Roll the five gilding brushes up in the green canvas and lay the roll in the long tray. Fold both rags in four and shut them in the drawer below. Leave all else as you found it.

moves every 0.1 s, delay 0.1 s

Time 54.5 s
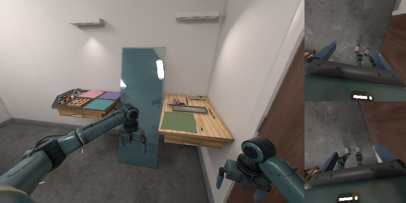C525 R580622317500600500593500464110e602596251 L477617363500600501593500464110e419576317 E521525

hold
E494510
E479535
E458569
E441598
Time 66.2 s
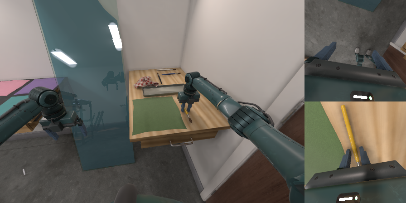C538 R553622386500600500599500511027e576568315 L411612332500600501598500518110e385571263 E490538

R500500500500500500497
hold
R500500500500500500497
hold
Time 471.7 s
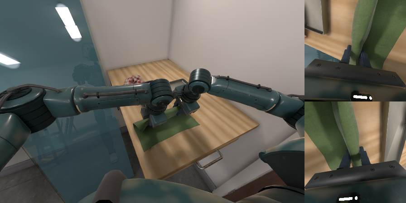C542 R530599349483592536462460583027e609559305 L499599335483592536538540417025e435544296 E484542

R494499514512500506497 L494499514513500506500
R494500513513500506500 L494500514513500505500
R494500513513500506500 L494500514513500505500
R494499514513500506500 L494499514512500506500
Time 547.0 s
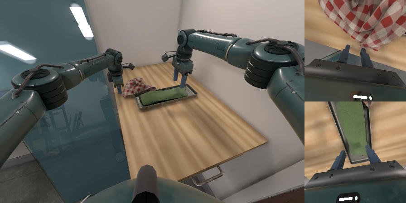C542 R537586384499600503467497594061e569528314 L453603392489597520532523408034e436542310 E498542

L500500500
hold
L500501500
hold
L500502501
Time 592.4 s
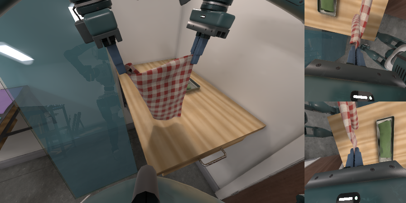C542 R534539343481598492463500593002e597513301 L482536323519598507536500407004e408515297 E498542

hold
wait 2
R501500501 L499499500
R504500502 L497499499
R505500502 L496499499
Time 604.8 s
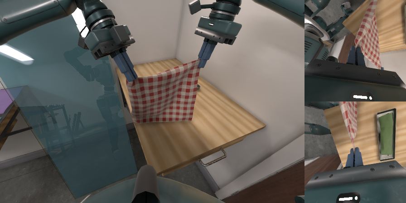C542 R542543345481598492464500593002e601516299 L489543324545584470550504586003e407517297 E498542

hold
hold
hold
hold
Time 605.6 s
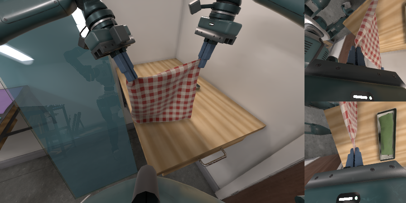C542 R542543346481598492464500593002e601516299 L489543324545584470550504586003e407517297 E498542

R500501501
R499503503 L498502504
R498507506 L497504508
R496511510 L496508512
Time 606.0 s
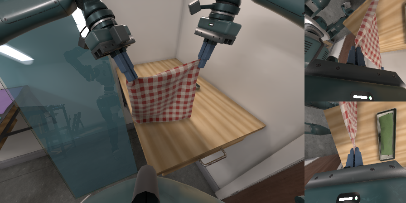C542 R542544346480598492464500593002e601516300 L488543325545584470550504586003e407518298 E498542

R495514513 L495511513
R495515514 L494514514501500501500
R495516514 L494515514
R494515514e491503506 L495514514501500500500
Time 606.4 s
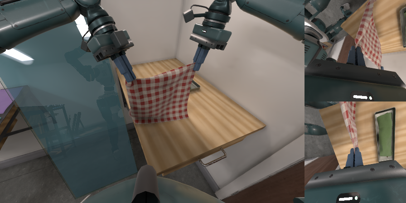C542 R540550352481598492464501593002e597519303 L486548330544585470550504586003e408520299 E498542

R494515515e490502506 L494515515502500500500
R494515515 L494515514502500501500
R495516515 L495515514502500501500
R495516514 L495515514502499501500
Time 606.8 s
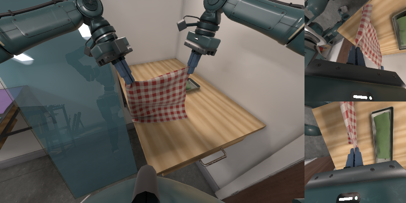C542 R537556358481598492464500593002e593521306 L484554336544585472551503586003e408523300 E498542

R495515514 L494515514502499501500
R494515514 L494515514502500501500e503501502
R494515514499500500500 L495515514502500501500e503502502
R495516514 L495515514503500501500
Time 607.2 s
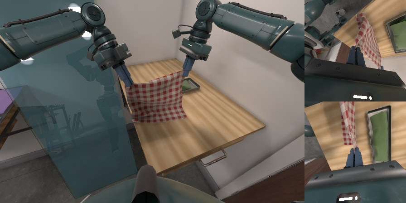C542 R535562363481598492464500593002e589523308 L482560342543586474550501587003e409524301 E498542

R495515515 L495516514503500501500
R494514515 L494514514503501501500
R494514515 L494514515503501501500
R494514516 L493513516503501501500
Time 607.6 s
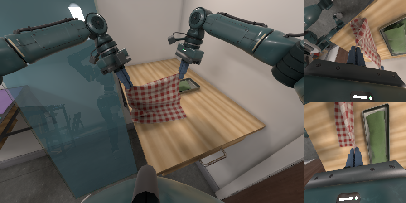C542 R532569370481598491464502593002e580527312 L479567348542588478551498586003e411528302 E498542

R494513517 L493513516504502501500
R493512517501500500500 L494512516504502501500
R493511516 L494512516504502501500
R495510514501500500500 L495510514503501501500
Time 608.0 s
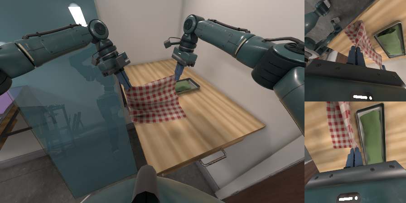C542 R530575377481598491464501593002e571530314 L477572355540590481553494585003e413530304 E498542

R496507511 L496507510503501500500
L498503505
hold
R500500500
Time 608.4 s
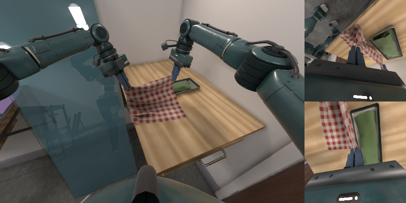C542 R528577381481598492464500593002e565531315 L475575359540590484554491584003e414531304 E498542

hold
hold
hold
hold
R501499499 L500499499
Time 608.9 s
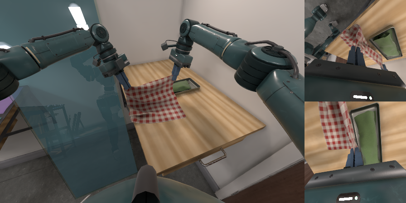C542 R528577381481598492464500593002e565531315 L475575359540590484554491584003e414531304 E498542

R502494496 L501494496
R504487492 L503486492499500500500
R506478486 L506477486498500500500
R507471482501500500500e528483493 L507472482498499500500e495484496
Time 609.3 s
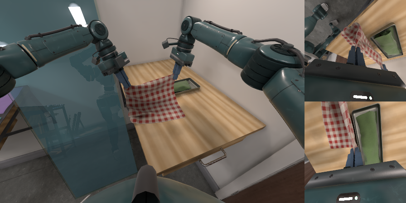C542 R530572377481598492464500593002e572528314 L477569355540590483554492584003e413529303 E498542

R507469480e526482491 L507470480498499500500e493481494
R508469479e523484491 L507468479498499500500e494483494
R509472479e522487491 L508470478498500499500
R510473477 L509472477497500499500
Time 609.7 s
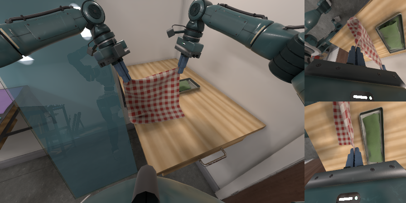C542 R533559369481598493464499593002e582521310 L480556347540589481553494585003e410522301 E498542

R510474475 L509474475497500499500
R510475474 L510474474497500499500
R510476474 L510474474
R510475474 L510474473497500499500
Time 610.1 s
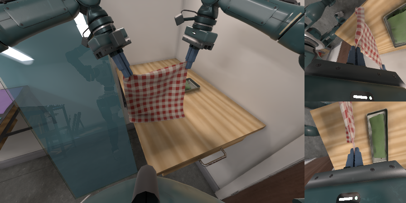C542 R537549358481598493464499593002e592518305 L484546336542588478553496585003e409517298 E498542

R511475473 L510474473
R510477473e518489485 L510476473497501499500
R512485471500500500500 L511483471
R512493468501500500500 L512492468500501499500e494492493
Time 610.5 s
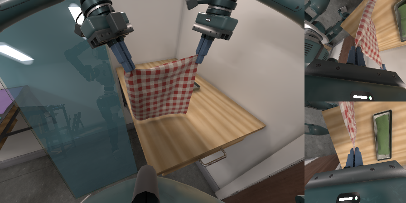C542 R542540346481598494464499593002e600514299 L488536324542587475553499585003e408513297 E498542

R513497466501499501500 L513497465501502499500e493492493
R513498466502499501500 L513499464
R514498466 L513499465500502500500
R514499466501500501500 L513499466500502500500
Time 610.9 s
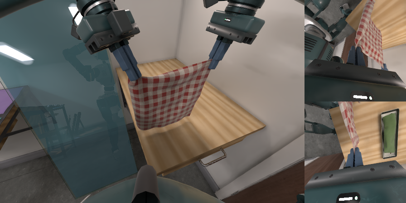C542 R547539332480598496464496593002e611516291 L494535310543587475555497583003e406511294 E498542

R513502466501500501500 L513502465
R512505468 L512506467501501499500
R510507475 L509508475
R507508482 L506509483
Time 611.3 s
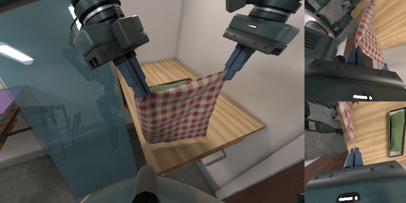C542 R552541319479598498464494593002e620519283 L499537297543587476556496583003e405510293 E498542

R504506491 L504506491
R501502498500500500500
R500500500
hold
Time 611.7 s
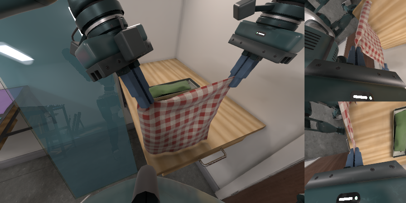C542 R553542317479598498464494593002e622520281 L500539294543587475556496583003e405510293 E498542

hold
R499503503e499498500 L499503502
R498508506499500499500e498499502 L497508505e498502499
R497513510e497501505 L496514510e497505500
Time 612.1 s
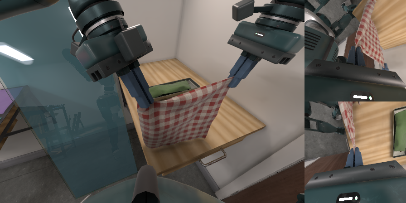C542 R553543318479598497464495593002e621519281 L500540295543587475556496582003e405510293 E498542

R496517512498500499500 L495518513499500501500
R494519514 L494519515
R493519517499500500500 L493519516
R494518517499500500500 L493518517500499500500
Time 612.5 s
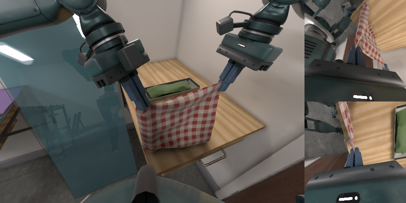C542 R550551323480598495464498593002e619521285 L497548301542587474557497582003e404515294 E498542

R494517517499500500500 L493518517500498500500
R494517517499500499500 L493518518499498501500
R493518517499500499500 L493517518
R493517518 L493517518500499501500
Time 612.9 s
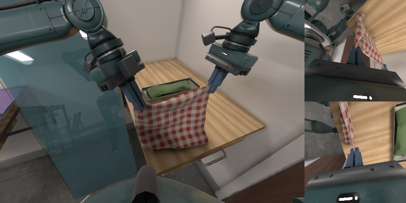C542 R548558331481598493464500593002e615524290 L494555309542587474555498584003e402519295 E498542

R493515519 L493516518
R493513520500500500500 L493514519501499500500
R492513520e487500512 L492513521501499501500
R492513521 L491513521
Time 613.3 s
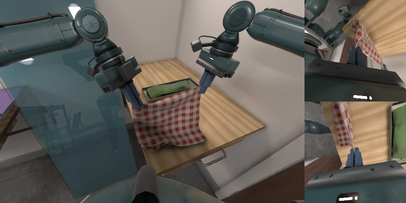C542 R544565339481598492464500593002e610525295 L491561317542587476554498584003e402523296 E498542

R492512521 L492513521501499501500e502503502
R492512521 L492513521
R492511521 L492511522502500501500
R492508522 L492509522
